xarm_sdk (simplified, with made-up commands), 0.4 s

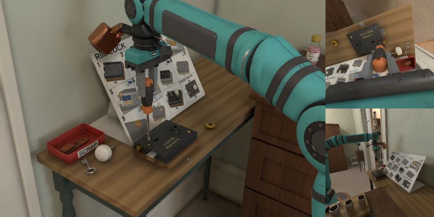R 704 148 226, 0 0 -100, -42 91 0, 31. Base. Camera -201 497 725, 79 -35 -50, -40 -92 1
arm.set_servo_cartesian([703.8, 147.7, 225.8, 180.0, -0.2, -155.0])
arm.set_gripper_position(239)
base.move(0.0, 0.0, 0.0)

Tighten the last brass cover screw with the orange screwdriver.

arm.set_servo_cartesian([702.5, 143.0, 220.6, 180.0, -0.1, -215.0])
arm.set_gripper_position(3)
base.move(0.0, -0.2, 0.0)
